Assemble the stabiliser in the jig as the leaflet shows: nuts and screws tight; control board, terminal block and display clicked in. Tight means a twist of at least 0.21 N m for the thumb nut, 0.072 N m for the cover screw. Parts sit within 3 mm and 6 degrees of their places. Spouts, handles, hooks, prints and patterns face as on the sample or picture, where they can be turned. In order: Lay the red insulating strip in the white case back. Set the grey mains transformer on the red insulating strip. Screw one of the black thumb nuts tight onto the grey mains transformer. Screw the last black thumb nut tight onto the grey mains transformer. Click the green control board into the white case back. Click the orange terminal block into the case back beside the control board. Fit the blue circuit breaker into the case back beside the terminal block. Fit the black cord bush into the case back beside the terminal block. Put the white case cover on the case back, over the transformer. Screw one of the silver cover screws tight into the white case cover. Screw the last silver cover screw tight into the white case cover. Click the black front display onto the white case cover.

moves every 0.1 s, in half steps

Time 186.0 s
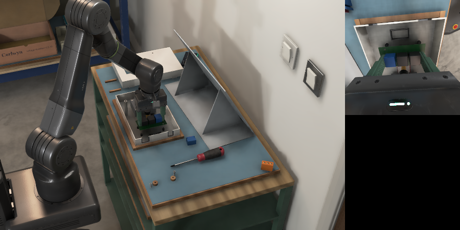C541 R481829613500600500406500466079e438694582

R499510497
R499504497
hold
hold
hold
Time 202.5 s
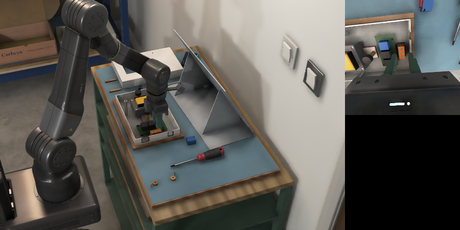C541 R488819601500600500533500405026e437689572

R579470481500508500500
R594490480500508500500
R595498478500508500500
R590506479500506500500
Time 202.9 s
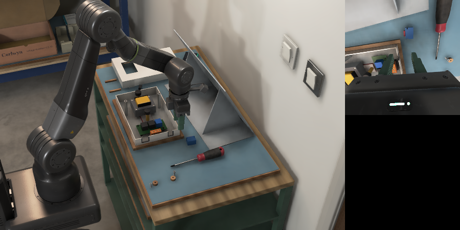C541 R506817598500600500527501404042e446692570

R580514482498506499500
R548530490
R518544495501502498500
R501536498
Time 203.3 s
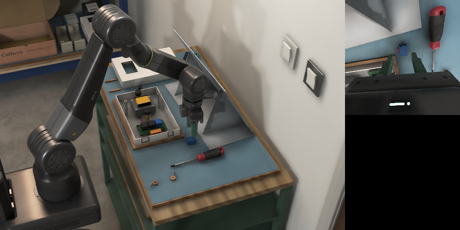C541 R518824595500600500524500403042e457698573

R498520499
R498508499
R498504499
hold
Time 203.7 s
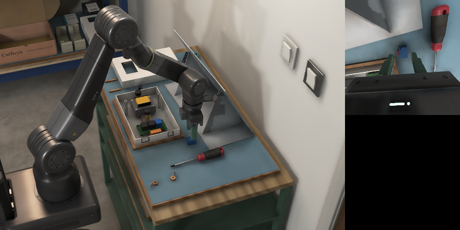C541 R518826595500600500524500403042e458700574

hold
hold
R497512498500498500500
R497526498
R498532499498498499500
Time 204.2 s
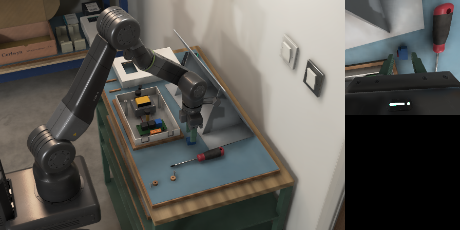C541 R518829595500600500525500403042e460701575

R498530499
R498522499
R498514499
hold
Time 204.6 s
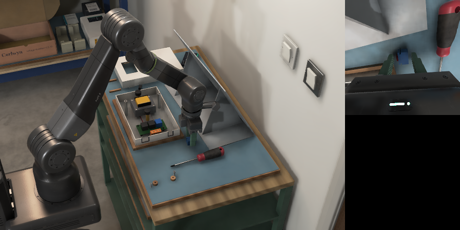C541 R517835595500600500526499403042e462704577

hold
R498498499500500500460
R498500499500500500460
R500500500500500500460
hold
R498498499500500500490
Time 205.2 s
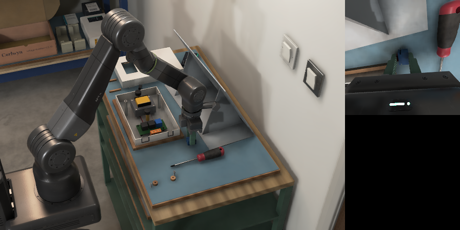C541 R518835595500600499526499403027e462704577

R498498499500500500490
R498498499500500500490
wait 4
R498478499
R497454498502494501500
R488434496502476501500
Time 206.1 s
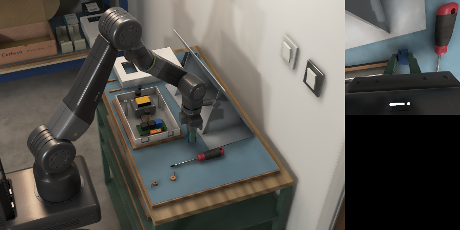C541 R517830595500600500528500404026e460701575

R478426497500456500500
R468448497500434500500
R461478497500418500500
R459494496499412502500
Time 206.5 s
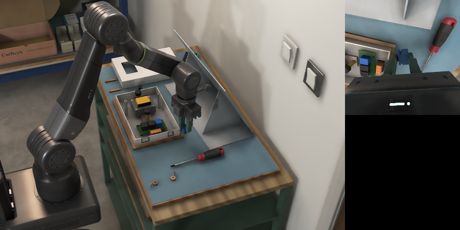C541 R511819595500600500569500427026e451694571

R459498496499410502500
R458498498502410501500
R456498497502410501500
R457498495500410500500
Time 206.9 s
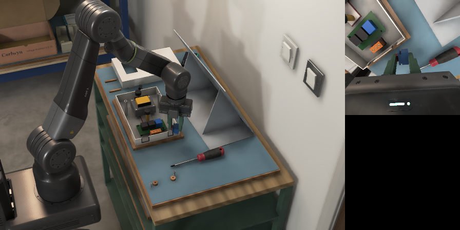C541 R502819594499600500599501488026e445692570

R459498496500410500500
R457500495500410500500
R457500495502410501500
R459498496501410503500
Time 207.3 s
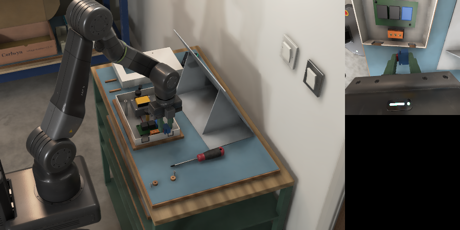C541 R494819594500600500588500547026e440689568

R459498496500412500500
R459498496500412500500
R459498496500410500500
R459500496502410501500
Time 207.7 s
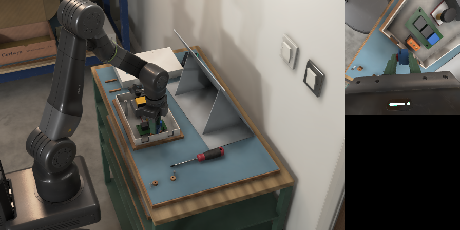C541 R484819593500600499530501595026e434687567

R459500496502412501500
R463502497500422500500
R471508497500436500500
R484514499500464500500
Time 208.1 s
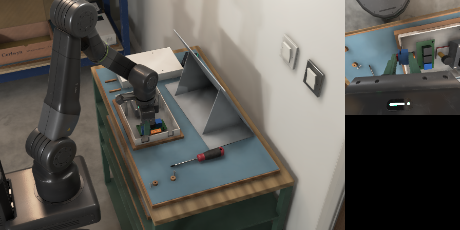C541 R476820592500600499471501596026e431685566

R496516499
R499512497
R499506497502500501500
hold
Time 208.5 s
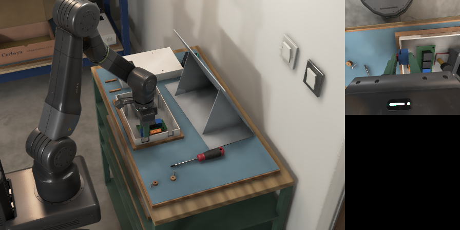C541 R475823592500600500466500594026e432686568

R500500500500500500500
hold
hold
R499504497
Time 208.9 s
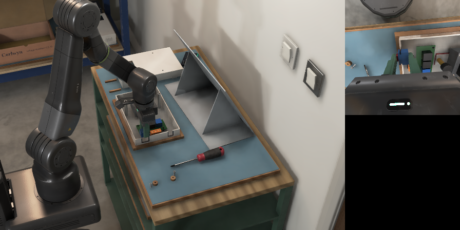C541 R475823593500600500466500594026e432686568

R499508497
R500510500501500498500
R500508500
R498504499
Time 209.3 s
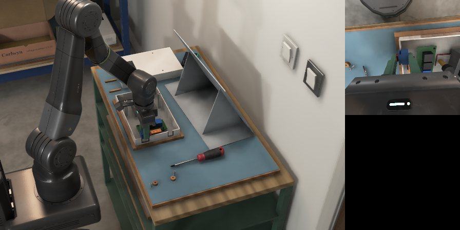C541 R475825593500600500466500594026e433687569

hold
hold
R498514499
R498526499
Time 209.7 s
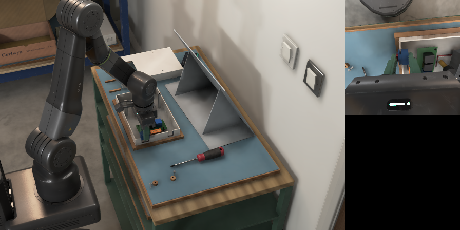C541 R475827592501600500466500594026e434688570

R500530500
R498528499
R498518499
hold
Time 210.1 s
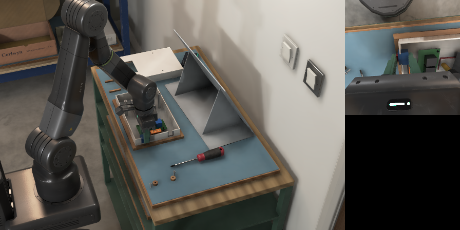C541 R475830592500600500466500594026e437690573

hold
R499506497
R498500499500500500510
hold
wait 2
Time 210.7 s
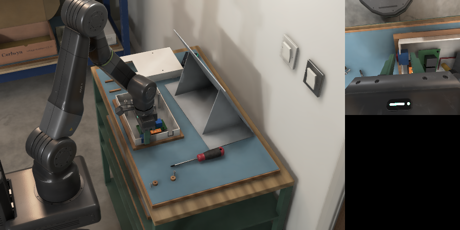C541 R475830592500600500466500594036e437690573

R501494498
R501480498
R497462498
R478446492
